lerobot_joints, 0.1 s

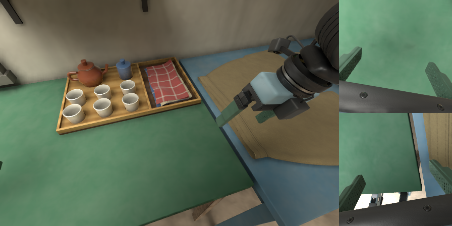R joints 116 57 -63 130 96 -90 63, 429 -189 921, 16 28 -95, 19 -95 -25, 109. L joints 125 92 -78 136 93 -94 55, 366 397 887, 15 2 -99, 19 -98 1, 109. Torso joints 297. Base. Head -5 49. Camera 224 -6 1194, 65 -5 -76, -8 -100 0
{"right_j1.pos": 116.0, "right_j2.pos": 57.1, "right_j3.pos": -63.1, "right_j4.pos": 129.9, "right_j5.pos": 95.8, "right_j6.pos": -90.1, "right_j7.pos": 62.7, "right_grip.pos": 99, "left_j1.pos": 125.4, "left_j2.pos": 91.7, "left_j3.pos": -77.9, "left_j4.pos": 136.0, "left_j5.pos": 92.9, "left_j6.pos": -94.3, "left_j7.pos": 55.1, "left_grip.pos": 99, "t1.pos": 297.3, "forward.pos": 0.0, "left.pos": 0.0, "turn_left.pos": 0.0, "pan.pos": -4.6, "tilt.pos": 49.2}

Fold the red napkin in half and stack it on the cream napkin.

{"right_j1.pos": 116.1, "right_j2.pos": 57.1, "right_j3.pos": -63.0, "right_j4.pos": 130.0, "right_j5.pos": 95.9, "right_j6.pos": -90.1, "right_j7.pos": 62.8, "right_grip.pos": 99, "left_j1.pos": 125.4, "left_j2.pos": 91.7, "left_j3.pos": -77.9, "left_j4.pos": 136.0, "left_j5.pos": 93.0, "left_j6.pos": -94.3, "left_j7.pos": 55.1, "left_grip.pos": 99, "t1.pos": 297.3, "forward.pos": 2.1, "left.pos": 0.3, "turn_left.pos": 0.0, "pan.pos": -4.6, "tilt.pos": 49.2}
